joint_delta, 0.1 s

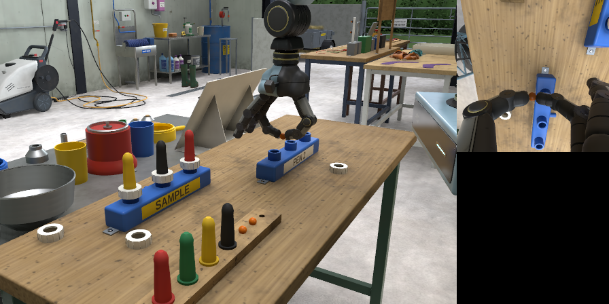R joints 31 22 3 136 -2 22 -7, 447 -203 120, 0 1 -100, 95 -32 0, 11, tips 0 -19 158, 30 108 169, 0 15 160, -30 108 169. Torso joints 565. Base. Camera 349 837 425, 21 -93 -31, -98 -22 0

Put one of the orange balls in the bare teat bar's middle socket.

R557501496465497533445489t500502499i500500500m500498499r500500500 B500500500
